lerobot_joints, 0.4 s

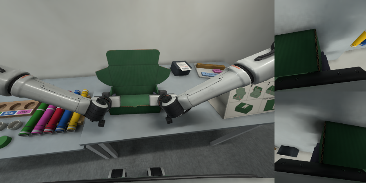R joints 105 26 -136 123 -157 69 -56, 524 -133 26, 78 1 -62, -2 100 -1, 9. L joints 100 29 -130 124 -157 74 -60, 520 137 28, 78 2 -62, -1 100 1, 10. Torso joints 278. Base. Camera 143 -2 467, 68 -2 -73, -3 -100 0
{"right_j1.pos": 104.9, "right_j2.pos": 25.9, "right_j3.pos": -135.9, "right_j4.pos": 122.9, "right_j5.pos": -156.5, "right_j6.pos": 69.1, "right_j7.pos": -55.9, "right_grip.pos": 7, "left_j1.pos": 100.0, "left_j2.pos": 29.3, "left_j3.pos": -129.9, "left_j4.pos": 123.6, "left_j5.pos": -156.6, "left_j6.pos": 74.0, "left_j7.pos": -60.0, "left_grip.pos": 8, "t1.pos": 277.7, "forward.pos": 0.0, "left.pos": 0.0, "turn_left.pos": 0.0}

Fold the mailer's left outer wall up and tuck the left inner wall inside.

{"right_j1.pos": 101.6, "right_j2.pos": 25.5, "right_j3.pos": -137.8, "right_j4.pos": 121.2, "right_j5.pos": -163.3, "right_j6.pos": 70.2, "right_j7.pos": -53.7, "right_grip.pos": 5, "left_j1.pos": 96.7, "left_j2.pos": 27.9, "left_j3.pos": -131.6, "left_j4.pos": 120.2, "left_j5.pos": -160.7, "left_j6.pos": 73.5, "left_j7.pos": -58.8, "left_grip.pos": 5, "t1.pos": 274.7, "forward.pos": 0.0, "left.pos": -0.1, "turn_left.pos": 0.0}
